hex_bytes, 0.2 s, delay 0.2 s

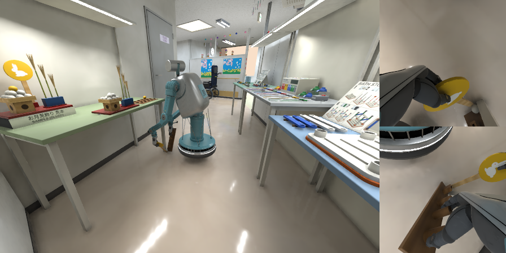R -264 784 1793, 5 71 71, -25 69 -68, 75, tips 15 2 125, 21 93 127, 3 91 127. L -407 816 1502, 26 72 65, 11 -69 72, 4, tips 14 -37 125, 21 -56 125, 3 -57 125. Base. Camera 1036, -1 37 93, 100 1 0

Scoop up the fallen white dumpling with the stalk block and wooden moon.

8137E285B7A580E8136048008008008008008008008008008037F27FB7E37F47FBFFF800800800800800800800800800800800800
